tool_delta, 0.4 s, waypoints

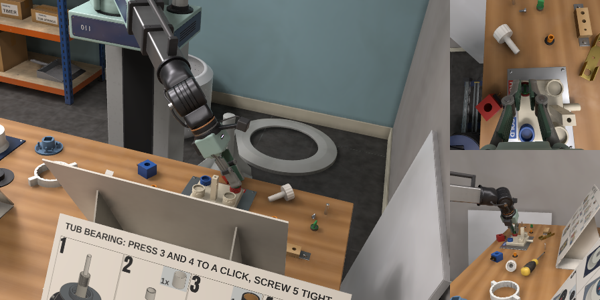R 84 697 1037, 56 81 -17, -30 0 -95, 13. Base. Camera 752, 4 51 86, 100 -8 0

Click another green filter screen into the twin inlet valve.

R518502487500499499500 B500499500
